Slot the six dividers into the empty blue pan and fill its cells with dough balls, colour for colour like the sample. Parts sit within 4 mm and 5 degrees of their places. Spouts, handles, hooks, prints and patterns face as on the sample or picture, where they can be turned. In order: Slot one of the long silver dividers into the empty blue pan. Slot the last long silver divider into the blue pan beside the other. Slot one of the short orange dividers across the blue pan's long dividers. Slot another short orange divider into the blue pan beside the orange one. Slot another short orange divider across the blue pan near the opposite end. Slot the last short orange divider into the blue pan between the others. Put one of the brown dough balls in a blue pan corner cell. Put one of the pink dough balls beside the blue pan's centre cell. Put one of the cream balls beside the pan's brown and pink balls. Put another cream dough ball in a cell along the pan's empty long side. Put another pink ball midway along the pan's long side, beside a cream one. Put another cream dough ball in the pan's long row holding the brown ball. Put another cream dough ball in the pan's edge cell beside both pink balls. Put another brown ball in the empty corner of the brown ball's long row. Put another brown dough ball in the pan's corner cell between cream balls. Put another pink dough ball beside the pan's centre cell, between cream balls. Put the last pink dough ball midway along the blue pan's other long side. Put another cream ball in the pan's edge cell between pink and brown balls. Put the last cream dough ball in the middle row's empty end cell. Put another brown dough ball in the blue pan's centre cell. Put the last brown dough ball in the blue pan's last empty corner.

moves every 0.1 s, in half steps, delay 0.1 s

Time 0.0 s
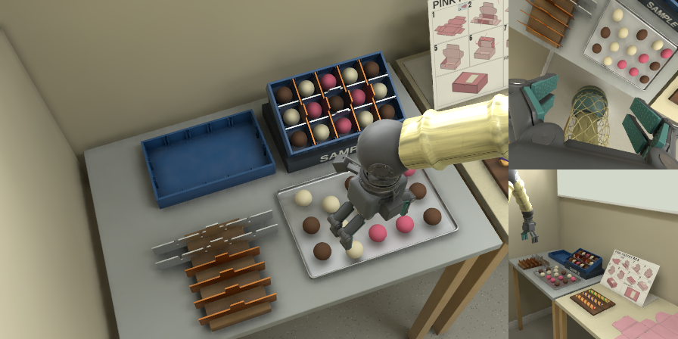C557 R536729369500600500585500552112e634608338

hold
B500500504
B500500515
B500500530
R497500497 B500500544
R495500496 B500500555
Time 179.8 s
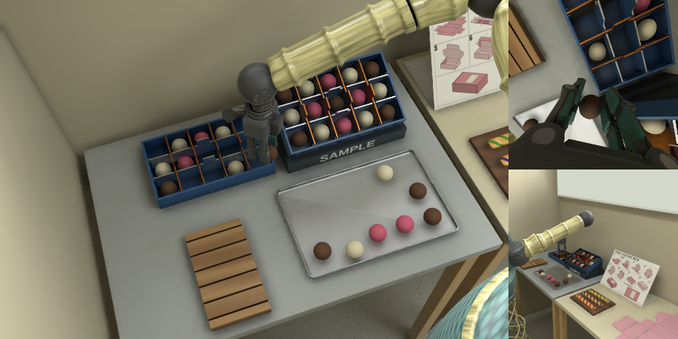C557 R485776446500600499537501593038e598678461

R476556530e472532504
R489552513e486524504
R499536504e492518504
R501518498e497508501
hold
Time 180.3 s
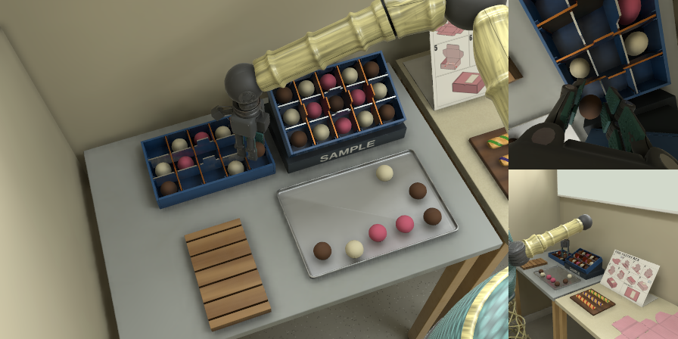C557 R479787454500600500537500593038e591685462

hold
hold
R500510500
R500520500501500498500
R500524500
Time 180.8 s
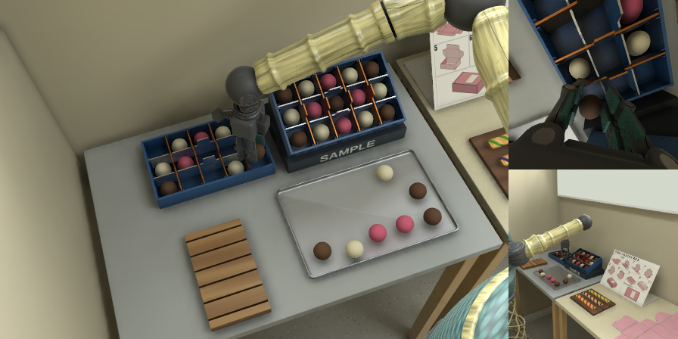C557 R479789454499600500537500593038e590686462

R498520499
R500512500
R501506498500500500528
hold
R501500498
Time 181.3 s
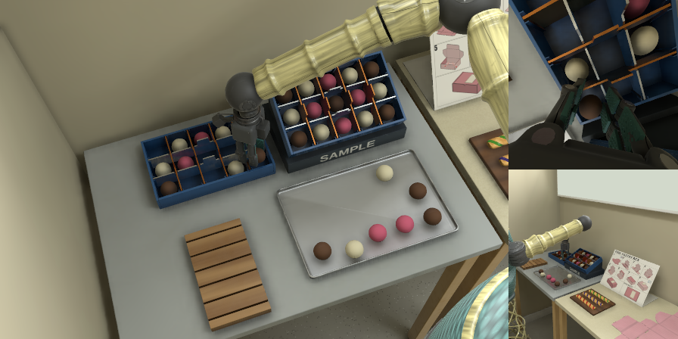C557 R479793454500600500537500593050e589687462

hold
R500496500
R500488500
R500476500e508492500
R499458497e513486500
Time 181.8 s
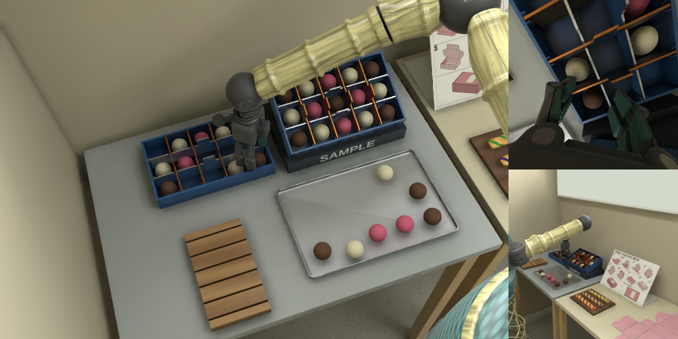C557 R479792454500600500537500593066e589686462

R501442496500498500486e514474496
R509434486e520470496
R520440469
R536456446500498500500
R548476427e536474499
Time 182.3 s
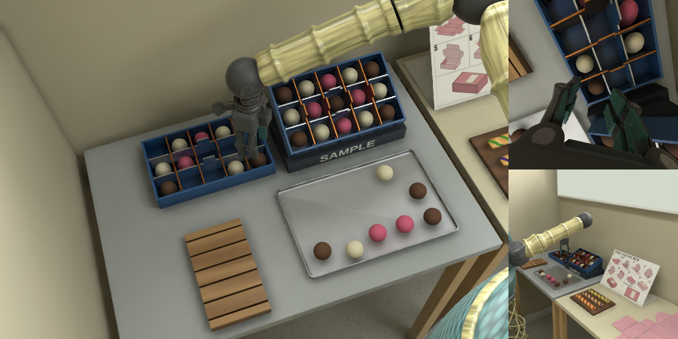C557 R481777451500600500537500593052e595680461

R555490417498496499500e535482501
R559498414498496499500e532478498
R557502413e526482498
R557500413499496497500e521488498
R559500414499496497500e520488498
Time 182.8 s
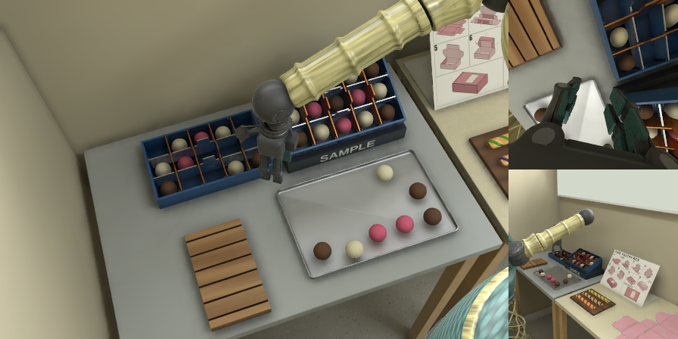C557 R496774429499600500534500594052e604673461

R559500414498496499500e516482495
R557500411e513482493
R557502413498496499500e506484494
R556504415e500484492
R555510417499498497500e492488493
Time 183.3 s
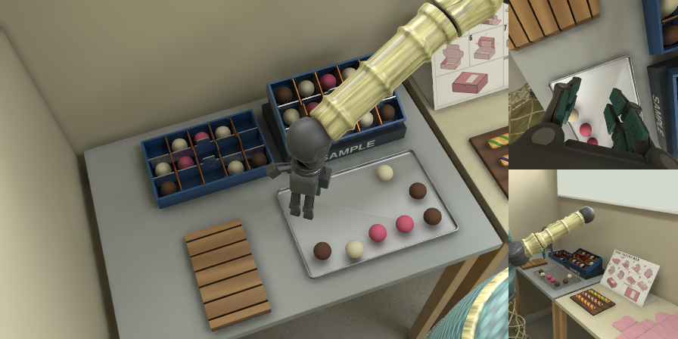C557 R512774405499600500530500595052e608668459

R547526429e480498496
R534544446500498500500e472512502
R520562469e467528506
R508568488e464534508
R501554496e474528509
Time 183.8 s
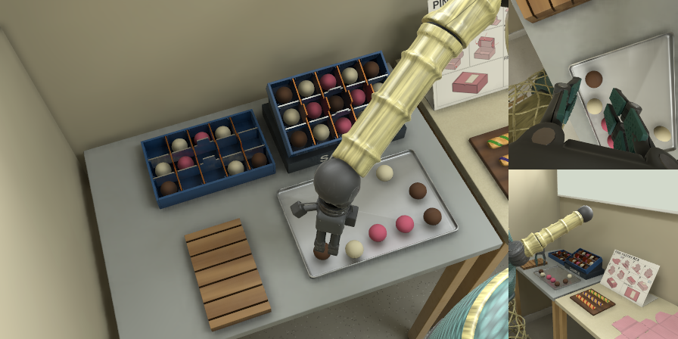C557 R524786388500600501529500596052e600671459

R501532498
R501514498
hold
hold
hold
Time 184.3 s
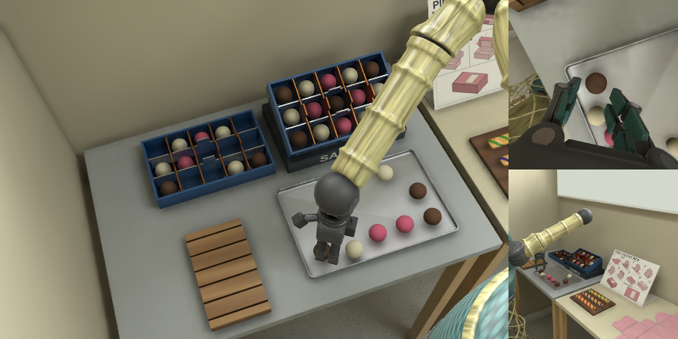C557 R524792388500600500529500596052e598673460

R497514501
R497528501
R499534502
R499532502e486524504
R501524498e492522506
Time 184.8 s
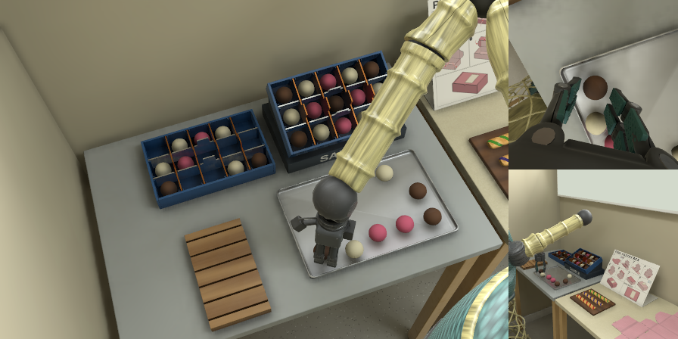C557 R523799388500600500529500596052e595677461

R501514498
hold
hold
R500500500500500500486
hold
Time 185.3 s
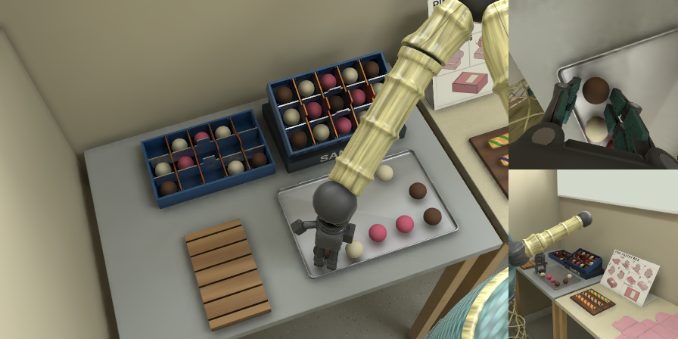C557 R523801388500600500529500596052e594679461

R500498500
hold
hold
R498488499
R498472499
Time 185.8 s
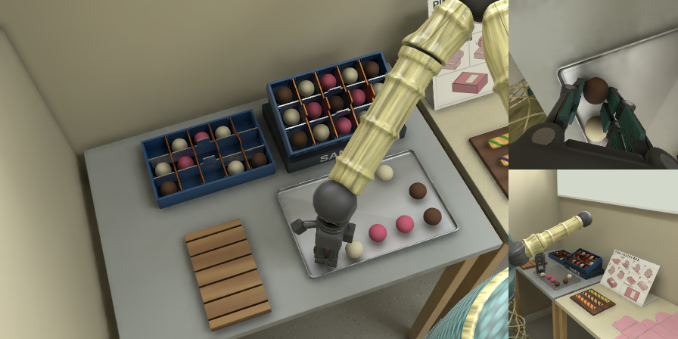C557 R523800388500600500529500596038e595678461

R497450501
R492434506e530466493
R471436518e523474495
R447448536e508482494
R426468550e489494495
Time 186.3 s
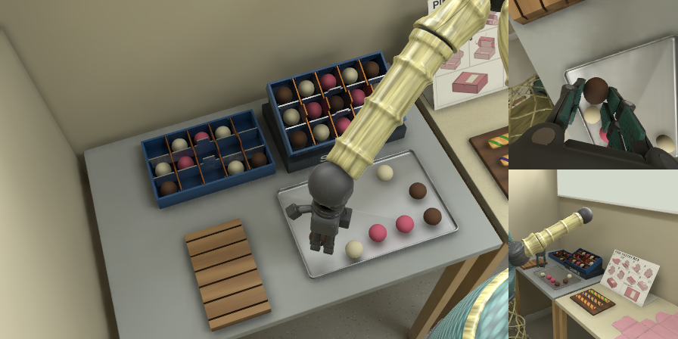C557 R517785393500600500529500596038e600670459

R417488558e473508498
R412496560e465514497
R411500562e461516496
R413502563e461520498
R412500560e457520497
